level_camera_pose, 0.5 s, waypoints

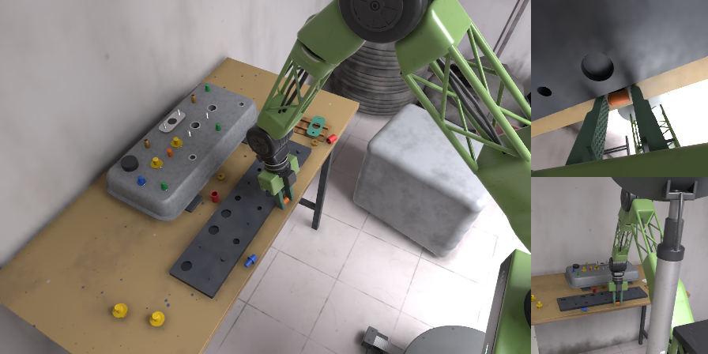R 60 930 664, 20 97 -17, 63 0 78, 30. Camera 933, 0 77 63, 100 0 0
R515733416520597483563500578030

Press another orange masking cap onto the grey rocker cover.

R515733416521596483563500578000
